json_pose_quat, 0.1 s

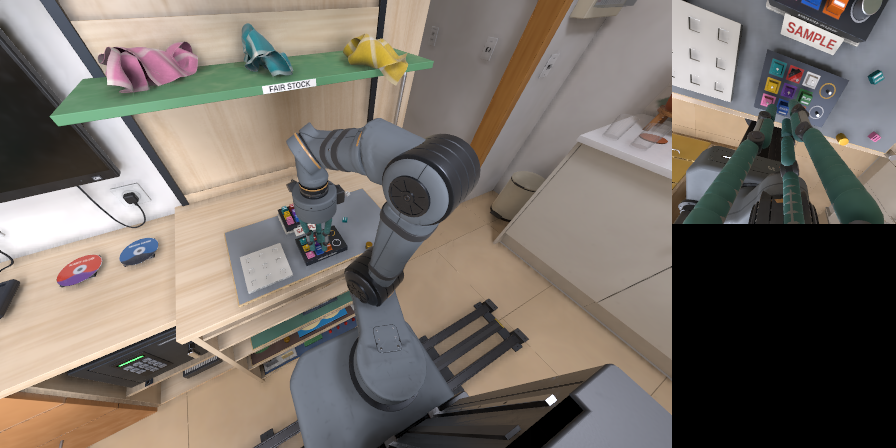R 389 21 67, 1 0 -100, 89 -45 0, 24. Base. Head -24 48. Camera 12 136 581, 61 -28 -74, -41 -91 0
{"arm": {"position": [0.389, 0.021, 0.067], "rotation": [0.000, -0.851, -0.524, -0.003], "gripper": 0.024}, "base": [0.000, 0.000, 0.000], "head": [-0.423, 0.833]}

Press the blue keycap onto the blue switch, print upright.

{"arm": {"position": [0.389, 0.022, 0.067], "rotation": [0.000, -0.851, -0.525, -0.002]}}
